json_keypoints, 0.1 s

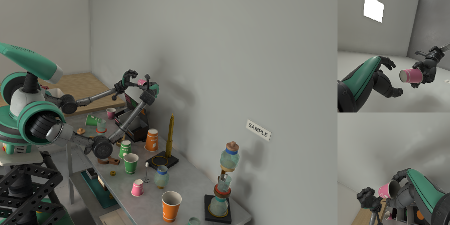R 664 -108 1137, 2 98 -19, 100 -2 -1, 50, tips 15 14 124, 24 78 125, 6 79 125, -10 41 63, -21 40 56. L 664 -20 1139, 44 -87 20, 50 5 -87, 67, tips 15 -6 124, 24 -88 125, 6 -88 125, -10 -40 65, -22 -39 60. Base. Camera -205 -1459 1795, 55 70 -45, 81 -57 10
{"right": {"points": [662.1, -225.5, 1159.5, 629.6, -106.9, 1137.1, 699.2, -108.4, 1136.4], "thumb": [14.7, 13.6, 124.0], "index": [23.9, 77.6, 125.5], "middle": [6.2, 78.9, 125.2], "ring": [-9.6, 41.1, 62.8], "little": [-21.1, 40.1, 56.5]}, "left": {"points": [610.9, 84.9, 1114.5, 685.9, -17.6, 1101.2, 642.5, -22.1, 1176.5], "thumb": [14.7, -5.8, 124.4], "index": [23.8, -87.8, 125.4], "middle": [6.4, -87.8, 125.4], "ring": [-10.0, -39.7, 65.5], "little": [-21.5, -38.9, 59.6]}, "base": [0.0, 0.0, 0.000]}

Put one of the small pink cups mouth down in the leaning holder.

{"right": {"points": [662.3, -225.7, 1159.3, 631.4, -107.2, 1136.7, 697.8, -108.6, 1136.1], "thumb": [14.6, 15.8, 123.8], "index": [23.8, 77.5, 125.4], "middle": [6.3, 76.8, 124.9], "ring": [-9.6, 41.2, 62.8], "little": [-20.9, 40.2, 56.4]}, "left": {"points": [604.2, 69.7, 1109.2, 677.7, -32.0, 1103.6, 641.1, -35.1, 1167.7], "thumb": [14.7, -14.3, 124.4], "index": [23.8, -79.3, 125.4], "middle": [6.5, -79.3, 125.4], "ring": [-10.1, -39.8, 65.6], "little": [-21.1, -39.2, 59.7]}, "base": [0.0, 0.1, 0.000]}
